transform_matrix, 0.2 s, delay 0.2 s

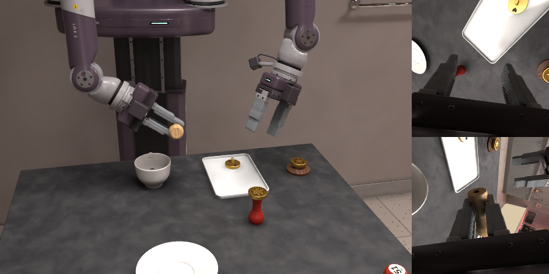R 428 126 158, 0 84 -54, -24 53 81, 21. L 408 328 151, 24 -36 -90, -56 71 -43, 68. Camera 1384 197 610, -90 0 -44, 0 100 0
right matrix: -0.970 -0.245 -0.001 0.428 -0.134 0.528 0.839 0.126 -0.205 0.813 -0.545 0.158; gripper: 0.021
left matrix: -0.794 -0.559 0.239 0.408 -0.607 0.710 -0.357 0.328 0.030 -0.428 -0.903 0.151; gripper: 0.068

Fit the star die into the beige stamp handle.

right matrix: -0.982 -0.186 -0.039 0.421 -0.133 0.528 0.839 0.096 -0.135 0.829 -0.543 0.151; gripper: 0.000
left matrix: -0.620 -0.781 0.082 0.383 -0.774 0.590 -0.231 0.375 0.132 -0.206 -0.970 0.123
